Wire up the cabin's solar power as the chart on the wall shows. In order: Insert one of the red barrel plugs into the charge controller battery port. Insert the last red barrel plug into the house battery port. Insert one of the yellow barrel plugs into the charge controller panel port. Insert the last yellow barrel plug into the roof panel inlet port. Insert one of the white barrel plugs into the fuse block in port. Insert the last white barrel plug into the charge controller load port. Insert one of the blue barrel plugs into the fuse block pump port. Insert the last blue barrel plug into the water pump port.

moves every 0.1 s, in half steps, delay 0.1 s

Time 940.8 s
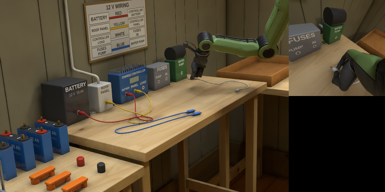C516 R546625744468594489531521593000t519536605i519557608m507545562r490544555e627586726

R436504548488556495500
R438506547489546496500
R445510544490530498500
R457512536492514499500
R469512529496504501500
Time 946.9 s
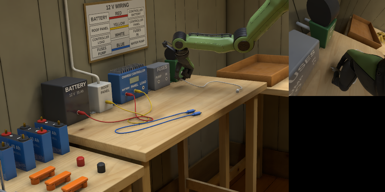C516 R539628749472596494569524568001t519535606i518557608m507545562r490543556e608579722

R550530460498526488500t501518490i504483488
R526538478t502520488i505481486
R509532492499504498500i504481486
R502516499499502498500t501515491i504484489m500500499r500501499
Rt500511495i502488493
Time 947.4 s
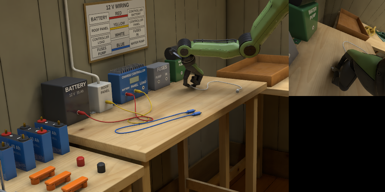C516 R547635744477597497578521558001t519535606i518557608m507545562r490543555e611582718

hold
R502500499t500511494i500488492
hold
Rt504512493m500500501r500499501
hold
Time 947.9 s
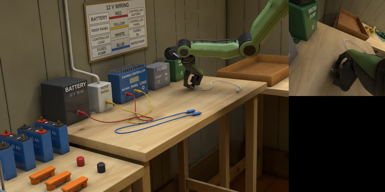C516 R547635744477597496578521558001t517535606i522556608m507545562r490544555e611582718

hold
hold
hold
Rt502506497i499493496
Rt499500500i500499500
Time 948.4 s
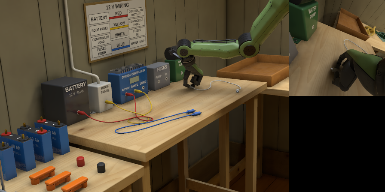C516 R547635744477597496578521558001t518534606i522556608m507545562r490543556e611582718

Rt500499500i501501500
Rt500497500i501502499
Rt500496500i500503499
Rt500492500i500509500m500499503r500499502
Rt499489501i497514500m500499506r500498506
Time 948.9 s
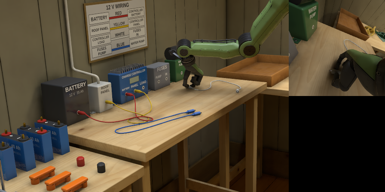C516 R547635744477597496578521558007t518530606i522560608m507545563r490543556e611582718

Rt499492501i496511500m500500506r500497506
Rt499496500m499500506r500499506
Ri497501500m499500505r500500505
R500488500t500506499i498495500m500499505
R501470502502500499500t501505500r500500502
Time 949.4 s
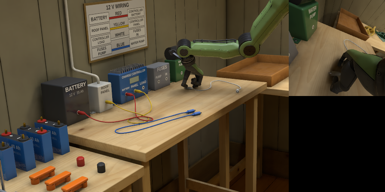C516 R547634744477597497578521558020t516522607i517571608m506544573r490540565e611582719

R516458516507500502500t501504500i500495500
R538458536516498507500
R562466555525500508500t500501500
R578474568529502507500t500500499i501497499m500500499
R583482574530504501500t500506497i501491496m500500497r500500498
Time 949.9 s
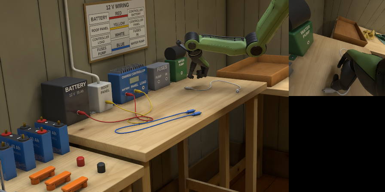C516 R559625755472595513578514561013t517527606i517566608m506543574r490540566e625583729

R583488577527504495500t500501500i500501500m499500500r500499500
R580490574526504491500m500500501r500500501
R575490567524502491500r500500501
R562492555519502492500
R546494542515500493500
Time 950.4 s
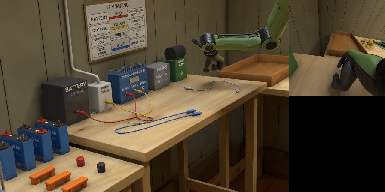C516 R579622774478591535579496561012t517528606i518567608m506543574r490540566e642578742

R528496526509500495500
R512498511
hold
hold
R493500477496494501500
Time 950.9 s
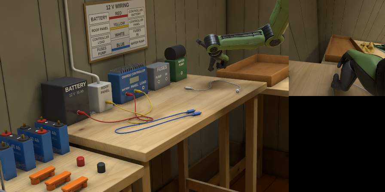C516 R582621778480590539579491560012t517528606i517567608m507543574r490540566e644576745

R483500452490486503500
R476498428485476504500
R471498419483470504500
R476500428484474503500
R482500447487482503500
